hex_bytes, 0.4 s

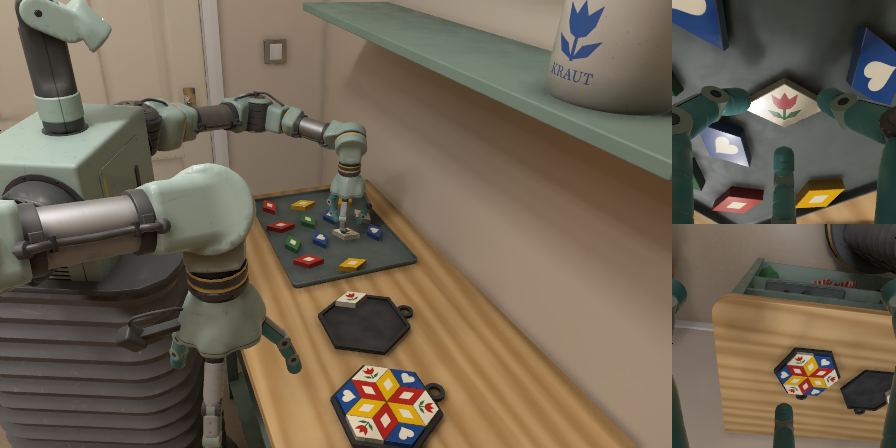R -106 465 403, 0 100 0, 2 0 100, 142, tips 0 -82 147, 71 41 147, -71 41 147. L 57 699 1190, 1 100 0, 95 0 31, 56, tips 0 36 147, 31 -18 147, -31 -18 147. Base. Camera 749, 2 51 86, 100 -4 0

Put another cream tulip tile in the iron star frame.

8008008008008008000008008008008008008008008008007EF8029158008008009B1800800800800800800800800800800800800
